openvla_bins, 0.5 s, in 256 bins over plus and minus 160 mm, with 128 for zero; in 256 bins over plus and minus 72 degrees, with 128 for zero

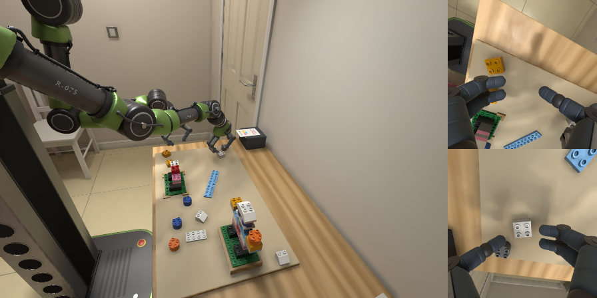R -12 5 999, -5 84 55, -85 25 -46, 48, tips 0 -33 129, 12 32 131, -12 32 131. L -224 -30 989, -5 84 54, 82 -28 51, 48, tips 0 33 129, 12 -32 130, -12 -32 130. Base. Camera 601, 5 -84 -55

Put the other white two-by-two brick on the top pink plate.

126 149 141 128 128 128 65 128 135 128 128 121 128 128 121 128 128 128 128 128 128 128 97 128 128 128 128 128 128 128 128 128 128 128 128
